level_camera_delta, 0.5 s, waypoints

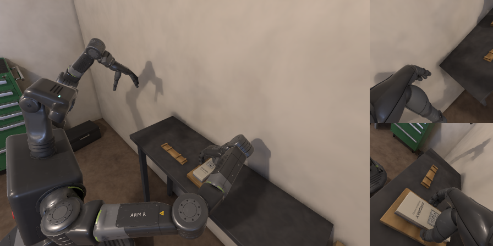R 149 631 548, -1 100 2, -68 -2 73, 63, tips 15 7 124, 24 85 125, 7 86 125, -10 41 60, -22 40 54. L -288 418 883, 0 100 0, -88 0 -48, 96, tips 15 12 123, 21 -106 124, 4 -106 125, -13 -107 122, -28 -104 102. Base. Camera 1540, 4 58 81, 100 -6 0

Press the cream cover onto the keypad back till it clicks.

R499452486499514499522t500490500i500512500m500512500r500499505l501500505 L500500500 B500500500
